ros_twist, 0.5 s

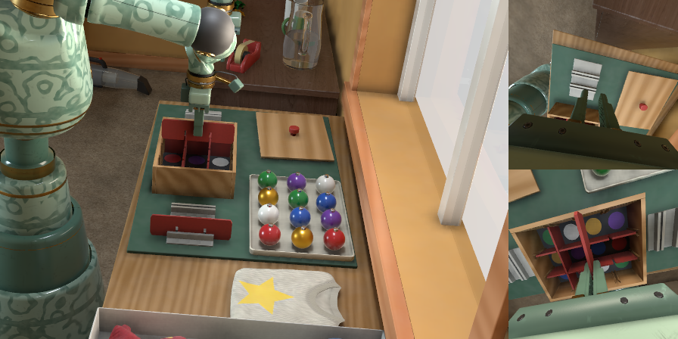R 396 -34 887, 0 -1 -100, -29 -96 1, 3. L 508 241 957, 0 0 -100, 96 -29 0, 20. Base. Camera -31 -1631 1768, 29 81 -51, 95 -29 9

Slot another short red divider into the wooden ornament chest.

right_twist: {linear: {x: 0.007, y: 0.024, z: -0.014}, angular: {x: 0.01, y: 0.01, z: 0.02}}
right_gripper: {position: 0.000}
left_twist: {linear: {x: 0.000, y: 0.000, z: 0.000}, angular: {x: 0.00, y: 0.00, z: 0.00}}
left_gripper: {position: 0.020}
cmd_vel: {linear: {x: 0.000, y: 0.000}, angular: {z: 0.000}}
